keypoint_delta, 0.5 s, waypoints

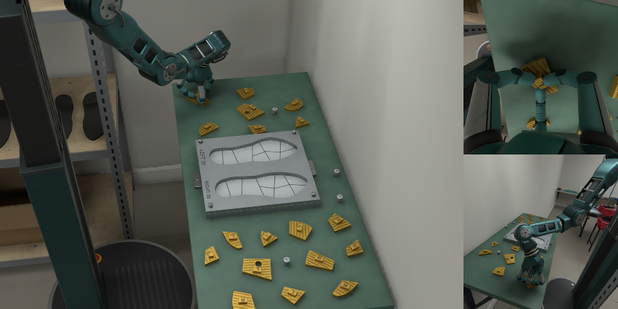R -111 1329 1625, 0 100 0, 97 0 -23, 16, tips 0 -19 136, 12 7 136, -14 8 136. Base. Camera 1339, 0 70 71, 100 0 0

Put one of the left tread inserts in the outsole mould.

R497470494521500508492500515t500514491i483490485m519489485
